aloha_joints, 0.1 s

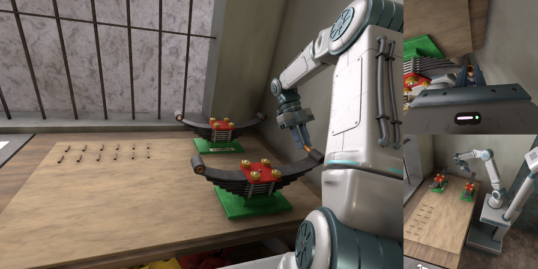R joints 33 36 14 88 -31 92 -5, 437 -268 177, -63 -19 -75, 0 -97 25, 17. Torso joints 495. Base. Camera -32 256 462, 86 -27 -44, -25 -96 11
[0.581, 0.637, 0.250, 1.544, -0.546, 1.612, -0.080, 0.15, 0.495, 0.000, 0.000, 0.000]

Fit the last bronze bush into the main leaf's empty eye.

[0.575, 0.649, 0.242, 1.538, -0.550, 1.633, -0.076, 0.07, 0.495, 0.000, 0.000, 0.000]
